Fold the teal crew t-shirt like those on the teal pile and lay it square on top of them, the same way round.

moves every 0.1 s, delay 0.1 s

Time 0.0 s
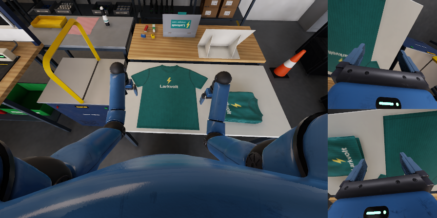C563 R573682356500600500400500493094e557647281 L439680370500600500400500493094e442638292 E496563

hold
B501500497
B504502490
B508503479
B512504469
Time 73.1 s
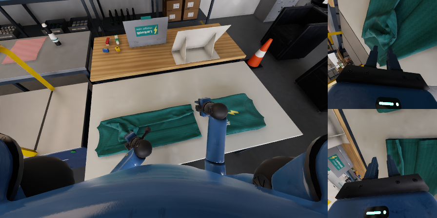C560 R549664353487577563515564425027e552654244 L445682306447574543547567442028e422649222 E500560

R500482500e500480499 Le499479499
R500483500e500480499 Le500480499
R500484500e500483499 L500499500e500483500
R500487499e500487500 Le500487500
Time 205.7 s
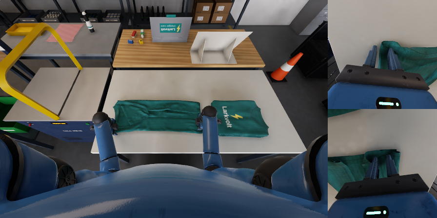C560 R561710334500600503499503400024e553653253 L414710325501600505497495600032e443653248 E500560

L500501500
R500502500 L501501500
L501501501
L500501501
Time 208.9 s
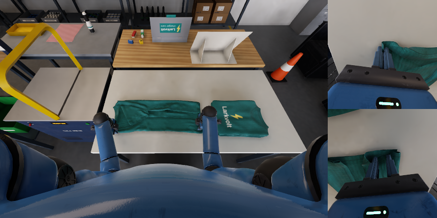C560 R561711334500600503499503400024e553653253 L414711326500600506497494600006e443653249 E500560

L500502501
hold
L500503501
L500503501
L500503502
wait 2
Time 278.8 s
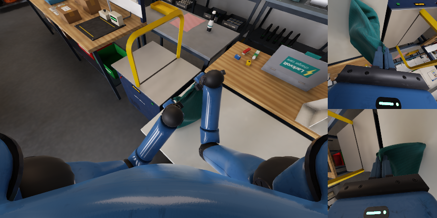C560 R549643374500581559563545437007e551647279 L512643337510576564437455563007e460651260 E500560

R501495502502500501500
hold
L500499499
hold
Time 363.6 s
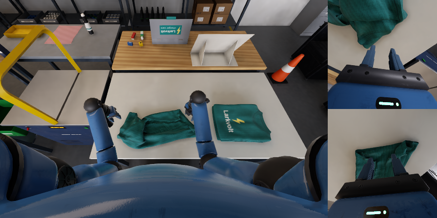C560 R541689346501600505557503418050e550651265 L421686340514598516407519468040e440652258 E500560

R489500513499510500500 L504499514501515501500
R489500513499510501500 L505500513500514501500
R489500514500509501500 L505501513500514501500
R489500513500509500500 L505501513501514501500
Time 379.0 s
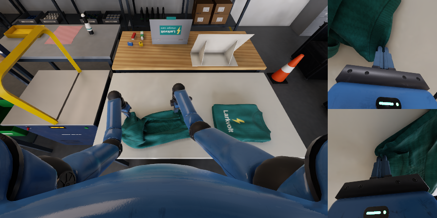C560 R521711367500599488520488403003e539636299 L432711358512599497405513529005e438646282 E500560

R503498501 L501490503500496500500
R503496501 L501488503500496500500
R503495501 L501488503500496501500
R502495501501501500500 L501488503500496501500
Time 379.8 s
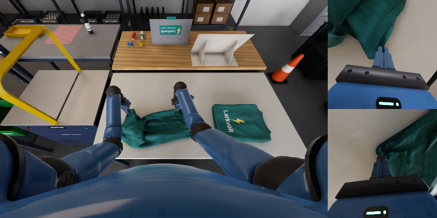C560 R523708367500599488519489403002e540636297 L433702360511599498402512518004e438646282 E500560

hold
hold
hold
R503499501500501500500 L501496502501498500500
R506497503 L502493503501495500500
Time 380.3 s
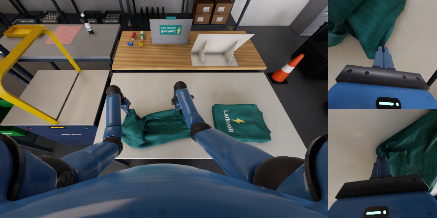C560 R523708368500599488519489403002e540636297 L433702360512599497402512517004e438645283 E500560

R507496503500501500500 L502492504501494501500
R507496503500501500500 L501491504501494501500
R508496504500501500500 L501490505501493500500
R509496504500502500500 L501490505501493500500
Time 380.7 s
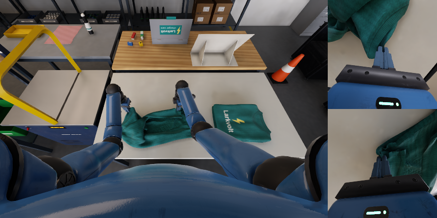C560 R526706369500599488518488402002e542636298 L433698362511599500401511510004e439645283 E500560

R509497504 L500491505501493501500
R508496504501501499500 L500491506501492501500
R509496504501502499500 L500490507501492500500
R510497504 L500489507501492500500
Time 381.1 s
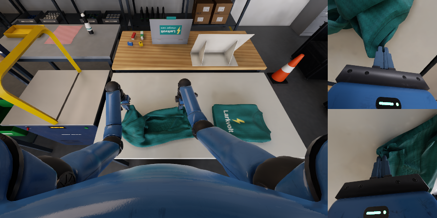C560 R530705371500599489515489402002e543635299 L434694364510599502401510498004e439645284 E500560

R510498505500501500500 L500490506501492501500
R510498505500502500500 L500491506501492501500
R510498505 L500491507501492500500
R510499505501502500500 L499490507501492500500
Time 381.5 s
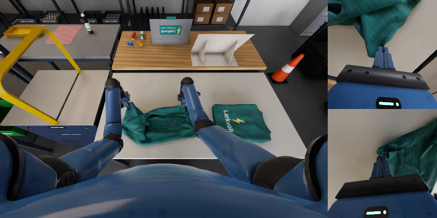C560 R534704373500599489513489401002e545634301 L433690367509599505401509486004e439644286 E500560

R510500505 L499490507501491501500
R510500505500501499500 L499491508501489501500
R510500505500502499500 L498492508500486501500
R510499505500502500500 L497492507500484500500
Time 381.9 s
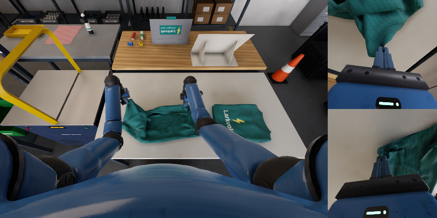C560 R539704375500599489511489401002e546633303 L433686371507599508404509472004e439643288 E500560

R510499505500502500500 L497491507500483500500
R510500505 L496492507499483500500
R510500505500502500500 L495493508499483500500
R509500504 L495493508500483500500
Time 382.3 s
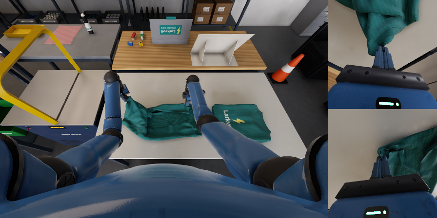C560 R543704378500599489508489401002e548631305 L432682374505600508415508449004e439641291 E500560

R509499504501502500500 L495493507500484501500
R509499504 L494494507499485501500
R508499504500501499500 L495494507499486500500
R508500504500501499500 L495494506500487500500
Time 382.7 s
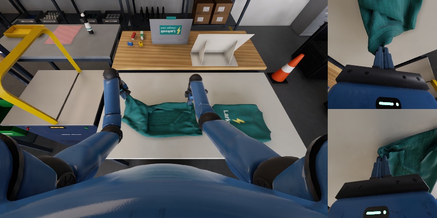C560 R547704379499599490505490401002e550629307 L429680377502600508430507429004e438639295 E500560

R507500504500502500500 L495495506500487500500
R506500503 L495496505499488500500
R504500502 L497497503
L499498501500498500500
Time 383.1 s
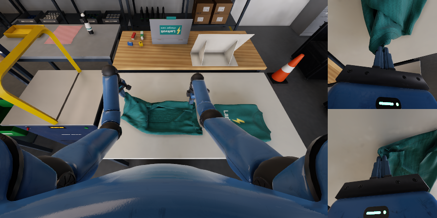C560 R550704381500599489503489401002e551627309 L427678380500600507446506416004e437636298 E500560

hold
R500499499
hold
hold
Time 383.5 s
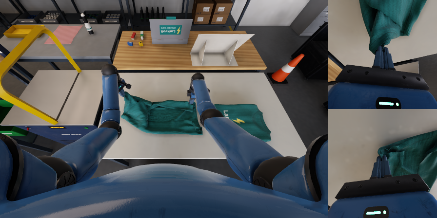C560 R551704381500599489503489401002e551627310 L427677380500600507447506415004e437636299 E500560

L500500500500510501500
L500500500500520502500
L500499500500524502500
L500499500500525502500
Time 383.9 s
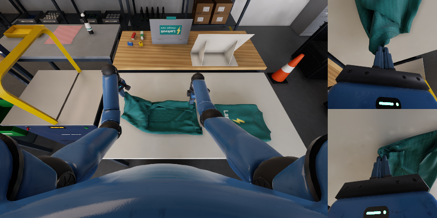C560 R551704381500599489503489401002e551627310 L427677380500600507435505424004e437636299 E500560

L500499500500526502500
L500500499500527502500
L500500499500529502500
L500500500500530502500
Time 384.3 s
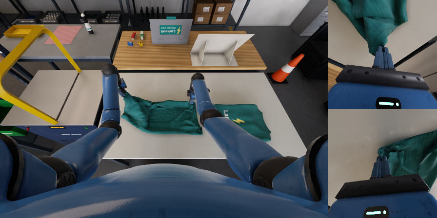C560 R551704381500599489503489401002e551627310 L427677380500600507410503456004e437636299 E500560

L500499500500530502500
L500499500500531502500
L500499500500532502500
L500500499500533503500
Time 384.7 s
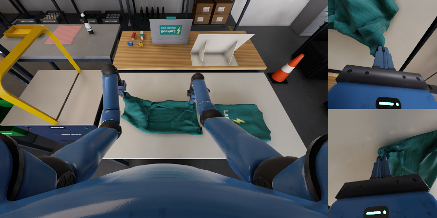C560 R551704381500599489503489401002e551627310 L427677380500600507400500501004e437636299 E500560

L500500499500534503500
L500499500500534502500
L500499500500534502500
L500500500501534503500
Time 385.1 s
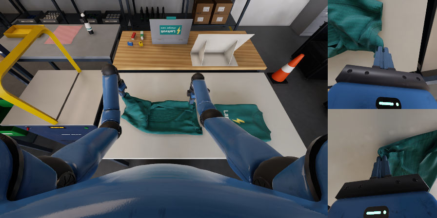C560 R551704381500599489503489401002e551627310 L427677380500600507414497551004e437636299 E500560

L500500500501534503500
L500499499500534503500
L500499499500534503500
L500499500500534503500
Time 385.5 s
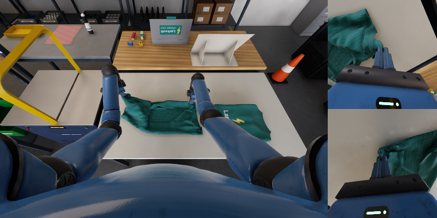C560 R551704381500599489503489401002e551627310 L427677380500600508451493587004e437636298 E500560

L500500500500534502500
L500500500500533502495
L500499500500532503500
L500499500500532503500
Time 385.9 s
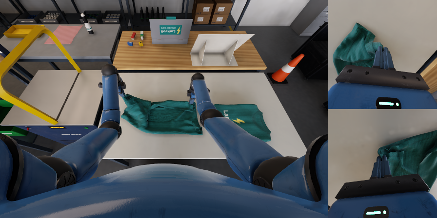C560 R551704381500599489503489401002e551627310 L427677380500600508501492600004e437636299 E500560

L500499500500531502500
L500500500500530502500
L500500499500529502500
L500500499500529502500
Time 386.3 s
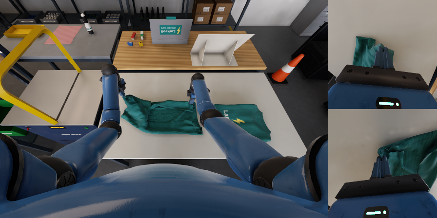C560 R551704381500599489503489401002e551627310 L427677381500600507547493588003e437636299 E500560

L500499500500527502500
L500499500500526502500
L500500500501525502500
L500500499501522502500
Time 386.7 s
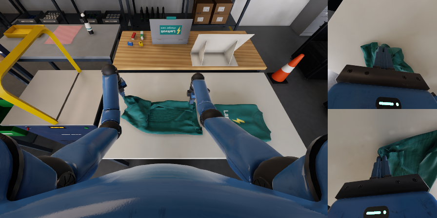C560 R551704381500599489503489401002e551627310 L427677380500600507579496561003e437636299 E500560

L500499499500513501500
hold
hold
hold
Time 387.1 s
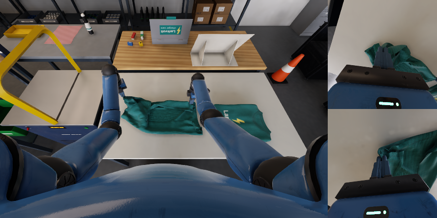C560 R551704381500599489503489401002e551627310 L427677380500600508590497544003e437636298 E500560

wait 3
R502500500 L499502501500500499500
R503500501 L497504502500500497500
R503499502 L496505502500500496500
R504499501500501500500 L495506502499499496500
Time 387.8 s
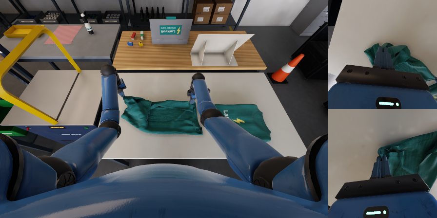C560 R551704382500599489503489401002e552627310 L426678381503600507590494544003e436636299 E500560

R504500501 L494507503499499495500
R504500501 L494507503500499494500
R505499502 L494507503500499495500
R506499502500501499500 L494508503499500495500
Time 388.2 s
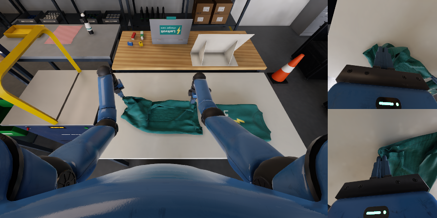C560 R553704382499599489503489401002e553626311 L423682382511599506588488545003e433634301 E500560

R506499502 L493509503499500494500
R505500502 L493509504500499494500
R505500502 L494508504500499494500
R506499502500501500500 L493508504499499494500
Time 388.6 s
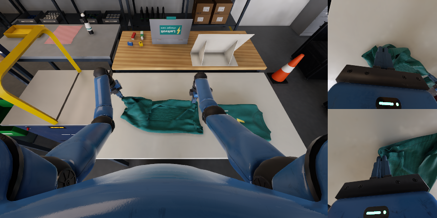C560 R556704383500599489502489401002e554624312 L421686384519598505586481546003e430632303 E500560

R506499502 L493508504499499494500
R506500502 L493508503500499494500
R505500502 L494507503500499494500
R505499502501501500500 L494507503499499495500
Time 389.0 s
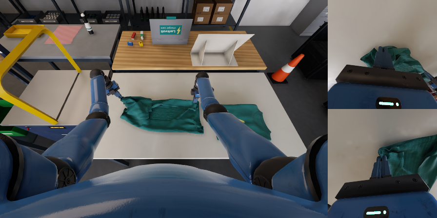C560 R558704384500599489501489401002e555623314 L417690386528596504584473548003e425627307 E500560

R504499501 L494506503499499495500
R504500500 L495505503500500495500
R504500501 L496505502500500496500
R503499501 L496504502500499497500
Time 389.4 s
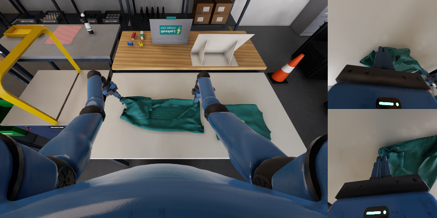C560 R560704385500599490500490401002e556622314 L415693387536593503581467549003e421622311 E500560

R502499501
hold
hold
hold
hold
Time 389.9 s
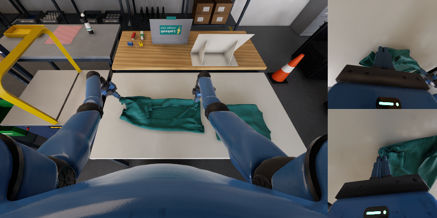C560 R561704385500599490500490401002e556621315 L414694387537593504580466550003e419619313 E500560

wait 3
R500500500501501500500 L497502500501498500500
R500501500 L494503501502496500500
R501502500502500500500 L493504502503495500500
R501503501504500500500 L492505502503495500500
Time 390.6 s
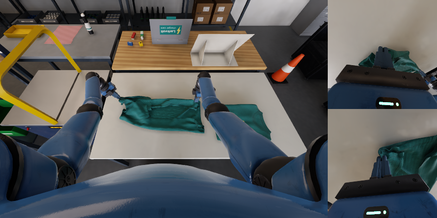C560 R561704385500600491499491400002e556622314 L413695388537593507578465552003e419620312 E500560

R501503500504500499500 L494506501503494500500
R500503501504500499500 L496507501504494501500
R500503501504500500500 L497508501504495501500
R501503501504500500500 L498508501503496500500
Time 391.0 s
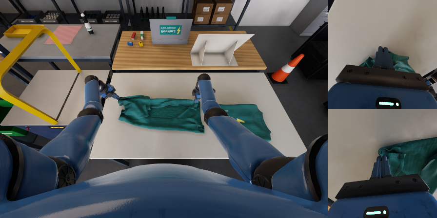C560 R561706386500600497500497400002e556626311 L411698388535592514574463557003e419623309 E500560

R501504501504500500500 L499508501502496500500
R501503502504500500500 L499509501502496500500
R501503501504500500500 L499509501503496500500
R501503501504500500500 L499508500503496500500
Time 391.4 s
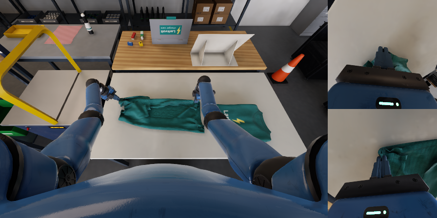C560 R561707386500600503500503400002e556629308 L410702389534592520570461560003e419625307 E500560

L500507500502496500500
R500501500502501500500 L500507500501497500500
L500505500501498500500
R500501500
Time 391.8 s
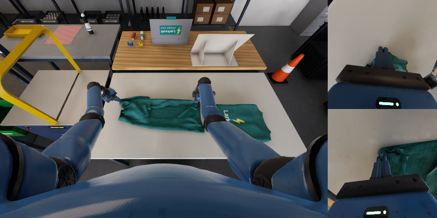C560 R561708387500600507499506400002e556631305 L410705389534591524567459562003e420627305 E500560

hold
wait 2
R501499500500500500532 L500499500500500500540
L500499500500500500540
R500500500 L500500500500500500540
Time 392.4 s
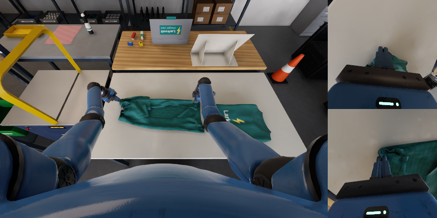C560 R561708387500600507499507400002e556631305 L410705389533591524567459562003e420627305 E500560

L500500500500500500538
hold
L500499499
hold
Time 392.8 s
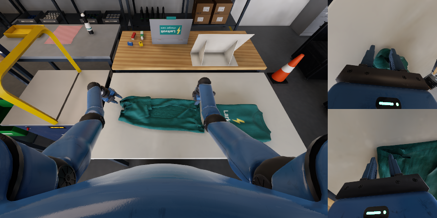C560 R561708387500600507499507400034e556631305 L410705389533591524567459562045e420627305 E500560

hold
L500500500
hold
hold
hold
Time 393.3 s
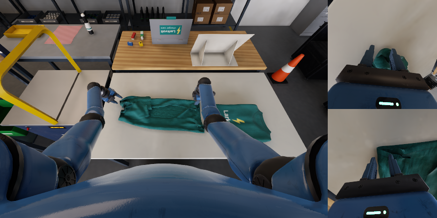C560 R561708387500600507499507400034e556631305 L410705389533591524567459562045e420627305 E500560

R500498500 L500498499
R500492499 L498494498
R500486499 L496490497
R500482498 L496486497
R500481498 L496484497
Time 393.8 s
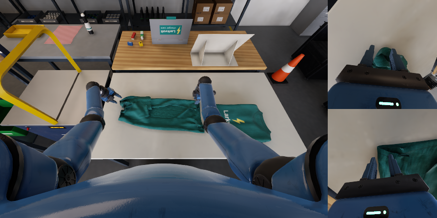C560 R561705387500600507499507400034e556632304 L409703389533591524567459562045e420629303 E500560

R500481498 L495482497
R500481498500499500500 L496482497
R500485495500496499500 L497484497
R500489491500493499500 L498487496499499501500
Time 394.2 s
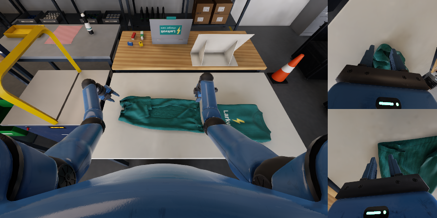C560 R561696386500600507499507400034e556634302 L407695387533591524567459562045e420631301 E500560

R499491485500491499500 L500489492498496503500
R498491480501490499500 L503491488498494504500
R498492474501490500500 L505492484498494504500
R498494471500490500500 L506492481497494504500
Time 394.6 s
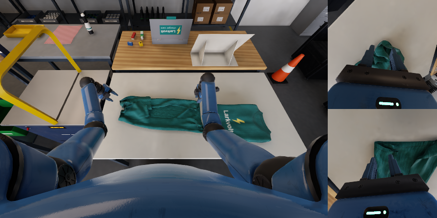C560 R561692380501600508512508401034e555639295 L407690384528593524565463567045e422635296 E500560

R498496471500490499500 L507494479497493505500
R497497472500491499500 L507496478497493505500
R497498473500490499500 L507497478497494504500
R497499474500490499500 L507498478497494504500
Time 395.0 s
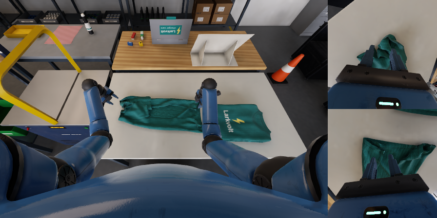C560 R560690367500600509527508404034e554645283 L410688375519596523560470574045e428641288 E500560

R498500476500490499500 L507499480497494504500
R498500477500490499500 L507500481498494503500
R498501476500490499500 L507501482498495502500
R497501476500490499500 L507501482499495502500
